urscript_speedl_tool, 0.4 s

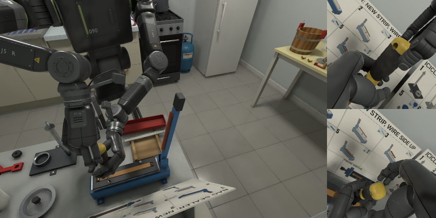R -192 387 264, -8 99 12, 21 13 -97, 58, tips 15 10 124, 24 83 125, 6 83 125, -10 40 66, -22 39 60. L -212 470 238, -56 17 -81, -82 0 57, 8, tips 15 -35 125, 24 -58 125, 7 -58 125, -10 -40 66, -22 -39 60. Base. Camera 659, -1 68 74, 100 1 0

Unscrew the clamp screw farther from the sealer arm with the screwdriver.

speedl(in_tool([0.001, 0.000, -0.001, -0.01, 0.28, 1.61]), a=5) # right
rq_move(100) # right
set_thumb([0.000, 0.000, 0.000]) # right
set_index([0.000, 0.000, 0.000]) # right
set_middle([0.000, 0.000, 0.000]) # right
set_ring([0.000, 0.000, 0.000]) # right
set_little([0.000, 0.000, 0.000]) # right
speedl(in_tool([0.000, -0.001, -0.001, 0.00, 0.00, 0.00]), a=5) # left
rq_move(234) # left
set_thumb([0.000, 0.000, 0.000]) # left
set_index([0.000, 0.000, 0.000]) # left
set_middle([0.000, 0.000, 0.000]) # left
set_ring([0.000, 0.000, 0.000]) # left
set_little([0.000, 0.000, 0.000]) # left
set_base([0.000, 0.000, 0.000])
